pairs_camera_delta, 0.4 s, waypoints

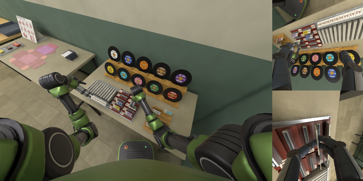R -31 142 844, -28 78 56, -41 43 -80, 0, tips 0 -9 144, 12 7 147, -12 7 146. L -370 -12 685, 42 36 84, -58 -60 55, 126, tips 0 75 145, 12 -74 147, -12 -74 147. Base. Camera 878, 0 -56 -83

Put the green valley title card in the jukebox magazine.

R: position x=-5 y=+0 z=+6 rotation rx=+0.2 ry=-0.1 rz=+0.2 thumb thumb_x=+0 thumb_y=+4 thumb_z=-1 index index_x=+0 index_y=-5 index_z=-2 middle middle_x=+0 middle_y=-5 middle_z=-2 | L: position x=+0 y=+0 z=+0 rotation rx=+0.1 ry=-0.2 rz=+0.1 | base forward=+0 left=+1 turn_left=+0.0
